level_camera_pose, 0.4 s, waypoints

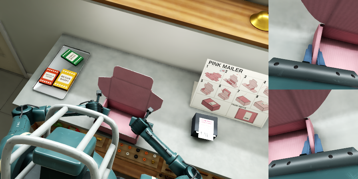R 129 1143 532, 18 86 47, 94 0 -35, 9. L -89 1154 608, 16 88 45, 94 1 -35, 10. Base. Camera 1186, 6 84 55, 100 -7 0
R532786383518586547594500465009 L478788402516588545594501465010 B500500500

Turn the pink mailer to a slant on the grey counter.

R532786383517587547594500466000 L478786402517586547594501465015
